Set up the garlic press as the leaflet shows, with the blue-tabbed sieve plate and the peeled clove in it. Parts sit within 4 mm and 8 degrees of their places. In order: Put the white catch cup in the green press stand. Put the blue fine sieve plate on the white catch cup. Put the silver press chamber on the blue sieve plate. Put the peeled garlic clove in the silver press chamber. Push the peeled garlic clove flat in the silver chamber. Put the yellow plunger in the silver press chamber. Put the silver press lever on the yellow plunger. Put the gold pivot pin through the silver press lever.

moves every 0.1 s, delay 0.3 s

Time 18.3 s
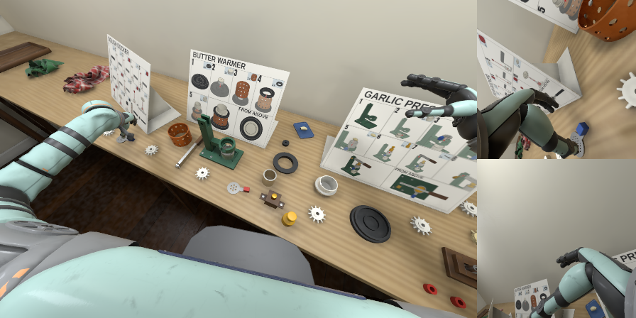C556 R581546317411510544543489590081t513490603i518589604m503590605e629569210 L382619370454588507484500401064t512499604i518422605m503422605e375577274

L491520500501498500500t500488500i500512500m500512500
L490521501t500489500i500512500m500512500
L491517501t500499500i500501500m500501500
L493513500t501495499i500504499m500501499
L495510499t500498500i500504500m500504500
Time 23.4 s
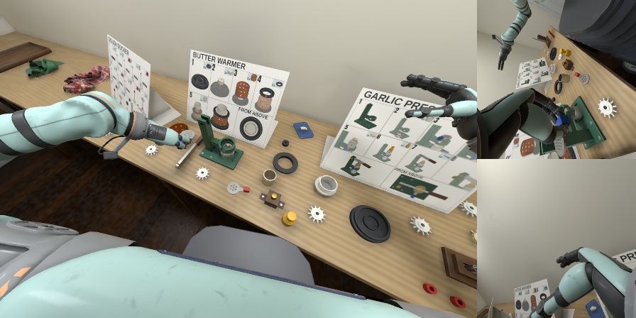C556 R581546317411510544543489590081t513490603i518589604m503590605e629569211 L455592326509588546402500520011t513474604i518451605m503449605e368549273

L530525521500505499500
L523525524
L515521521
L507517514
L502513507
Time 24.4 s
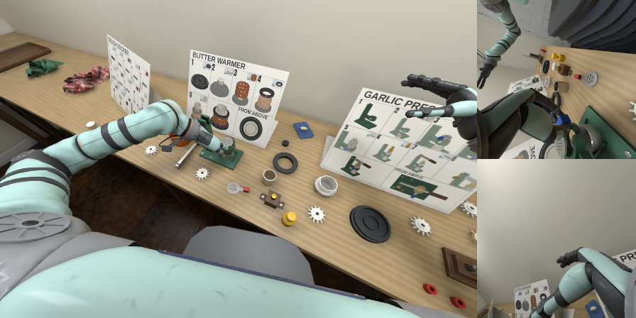C556 R580546317411510544543489590081t513490603i518589604m503590605e629569210 L481608334521588542411500545011t514474604i518451605m504450605e387576296

L499499499
hold
L498499499
hold
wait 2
L500497500497500502500
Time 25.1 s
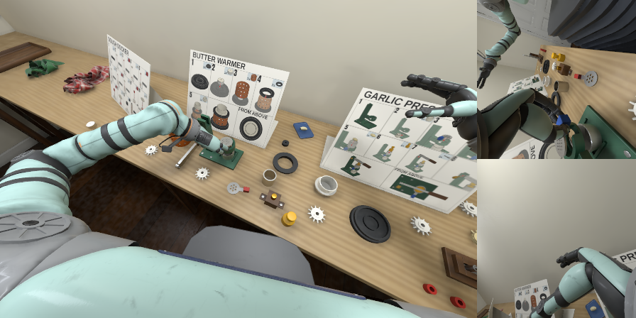C556 R580546317411509544543489590081t513490603i518589604m503590605e629569210 L480608334521588542411500545011t514474604i518451605m504450605e387576295

L501496502493499504500
L502494503491499506500
L503493503489499507500
L502494503489499506500
L502495503490499505500
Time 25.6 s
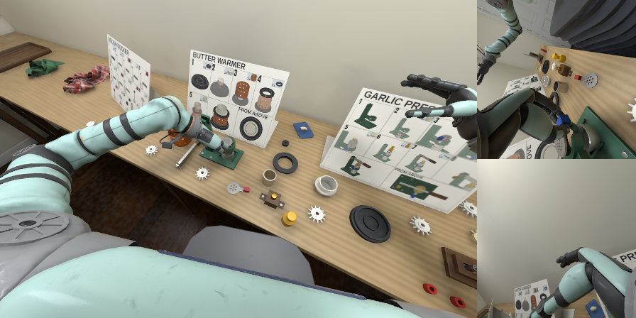C556 R580546317411510544543489590081t513490603i518589604m503590605e629569210 L480608335517592536410499544011t514474604i518451605m504450605e389575298

L501495502493499504500
L500496501495499503500
L500501500
L500505499
L499505499
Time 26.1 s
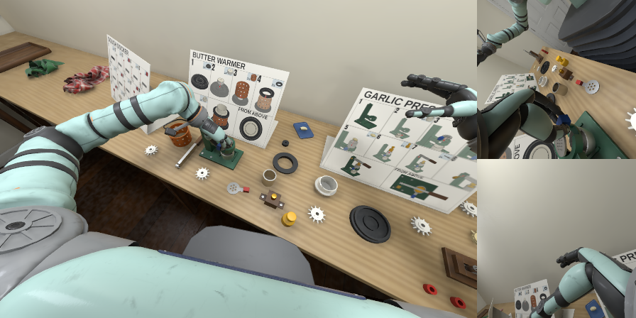C556 R580546317411510544543489590081t513490603i518589604m503590605e629569210 L481606336507598520410498543011t514474604i518451605m504450605e394569306

L499505500
L499505500
L499505499501500500500
L499506497506500497500e496512492
L498507496511500494500
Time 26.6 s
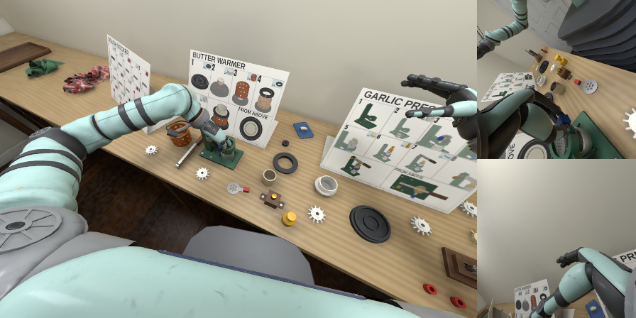C556 R580546317411510544543489590081t513490603i518589604m503590605e629569210 L482609337506598518409498542011t514474604i518451605m504450605e396570306

L497508495513500493500
L497509495514500493500
L497509496514500494500
L498508497513500494500
L499505498508500496500
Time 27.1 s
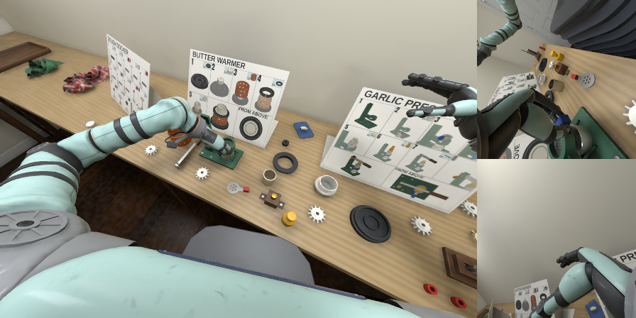C556 R580546317411510544543489590081t513490603i518589604m503590605e629568210 L481613336514593534409499542011t514474604i518451605m504450605e392576300

hold
hold
hold
Lt500492498i499506498m500502499
Lt499500500i500501500m500500501
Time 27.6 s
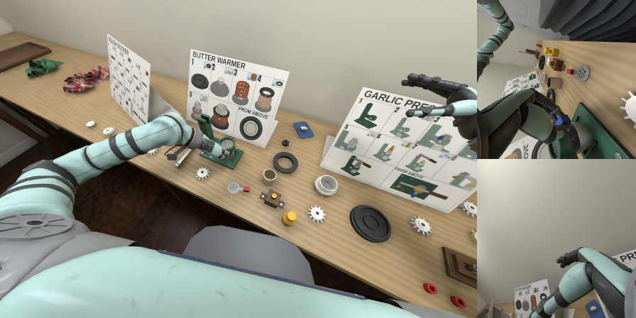C556 R580546317411509544543489590081t513490603i518589604m503590605e629568211 L481616335521586547409499542011t514474604i518451605m504450605e388582293

Lt500501500i500499500m500499500
L499499500t500501500i500498500m500498500
Lt500502500i500498500m500498500
Lt500502500i500497500m500497500
Lt500508500i500490500m500491500
Lt500513500i500485500m500486500
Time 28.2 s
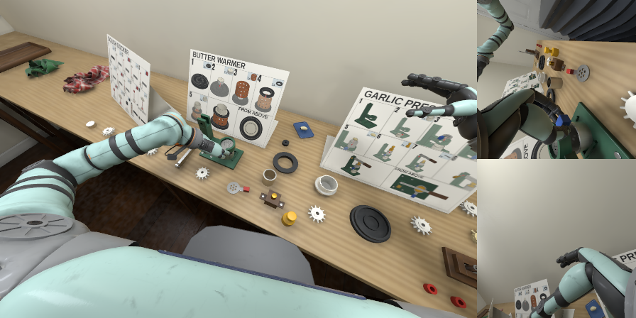C556 R580546317411509544543489590081t513490603i518589604m503590605e629568211 L481616335520586547409499542015t514476604i518449605m504448605e388582292

Lt499517500i500482500m500483500
Lt499519500i500482500m500482500
Lt499512500
hold
Lt500502500i499498500
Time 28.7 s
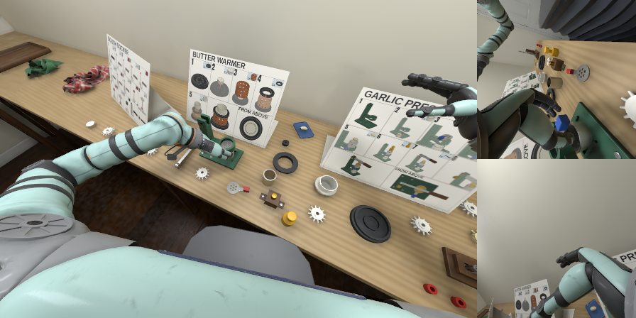C556 R580546317411510544543489590081t513490603i518589604m503590605e629568210 L481616335520586547409499542046t513491605i518431606m504432605e388582292

hold
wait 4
L499493496
L498484493
L502478489
L510477485499500500500
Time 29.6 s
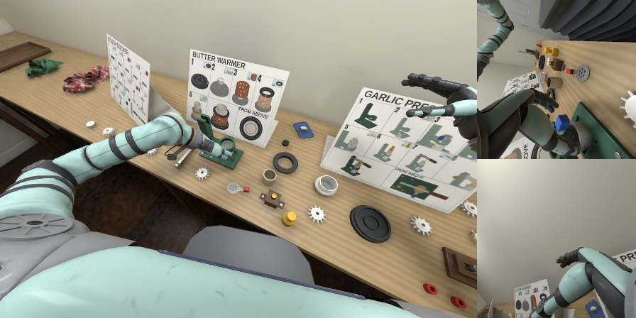C556 R580546317411510544543489590081t513490603i518589604m503590605e629568210 L481616335520586547409499542065t512500605i517422606m504422605e388582292

L522481483
L534486481498501500500
L541491479497501501500e534511525
L544496478
L543503478498501500500
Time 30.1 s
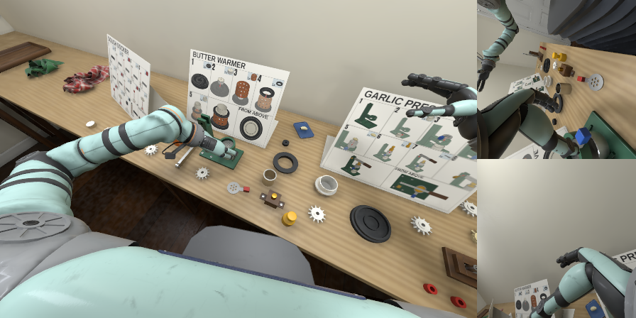C556 R580546317411510544543489590081t513490603i518589604m503590605e629568210 L486606329520586547409499542065t512500605i517422606m504422605e390578297

L541509478
L537513480
L531515482
L524512486e526518497
L516508491e518513496
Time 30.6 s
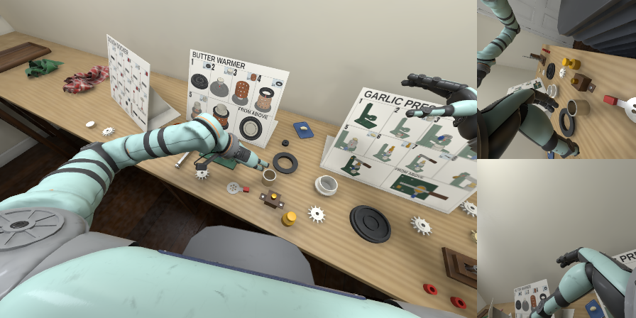C556 R580546317411509544543489590081t513490603i518589604m503590605e629568210 L509607317519588543410499543065t512500605i517422606m504422605e410585308

L509505494e510507497
Le504503498
hold
L498499499499500500500
hold
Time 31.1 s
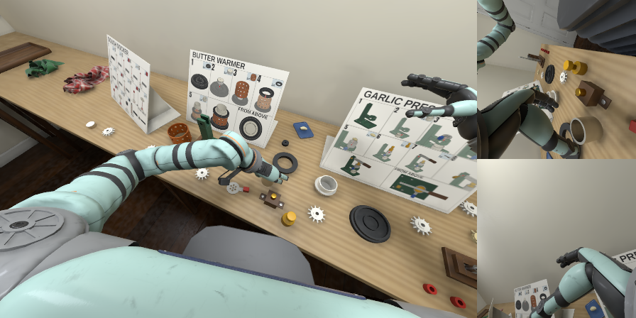C556 R580546317411509544543489590081t513490603i518589604m503590605e629568210 L522614311520588543410499543065t512500605i517422606m504422605e423593308

hold
L500507504t500498500i500501500m500502500
L502516508i500499500m500501500
L502520509501500499500t500492500i500503500m500503500
L502521509t500498500m500501500
